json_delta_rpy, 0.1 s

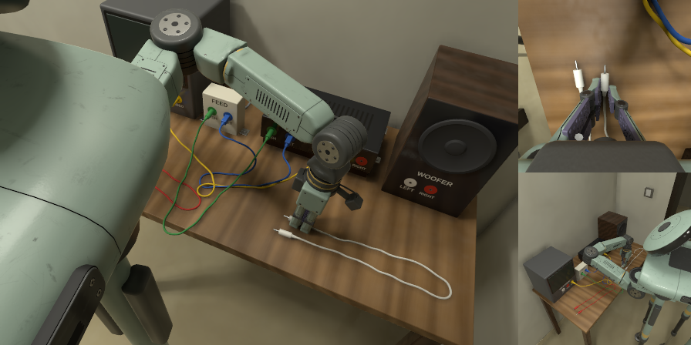R 419 -345 799, 2 10 -99, 97 -25 0, 12. Base. Camera -38 -296 1447, 66 8 -75, 19 -98 6

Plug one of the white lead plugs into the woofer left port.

{"arm": {"position": {"x": 1.0, "y": -0.1, "z": 7.0}, "grip": 0.00}}
